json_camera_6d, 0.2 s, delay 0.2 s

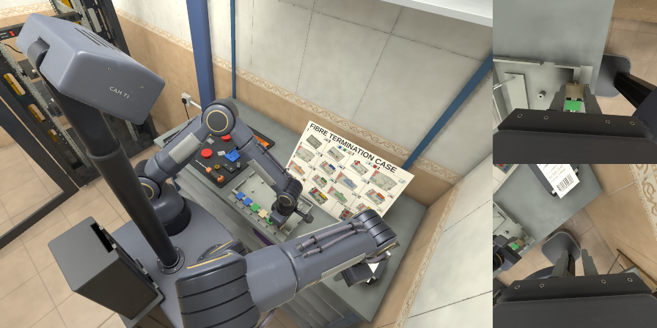R 230 275 630, -2 65 76, 28 73 -62, 26. L 130 232 935, -3 65 76, -67 55 -50, 33. Base. Camera 902, 2 -65 -76
{"right": {"position": [0.230, 0.275, 0.630], "rotation": [0.961, -0.195, 0.195, 0.275, 0.733, -0.622], "gripper": 0.026}, "left": {"position": [0.130, 0.232, 0.935], "rotation": [0.746, 0.517, -0.419, -0.665, 0.554, -0.501], "gripper": 0.033}, "base": [0.000, 0.000, 0.000]}

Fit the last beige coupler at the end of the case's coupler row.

{"right": {"position": [0.230, 0.275, 0.630], "rotation": [0.961, -0.196, 0.195, 0.276, 0.732, -0.623], "gripper": 0.026}, "left": {"position": [0.130, 0.238, 0.942], "rotation": [0.746, 0.518, -0.419, -0.665, 0.554, -0.501], "gripper": 0.023}, "base": [0.000, 0.000, 0.001]}
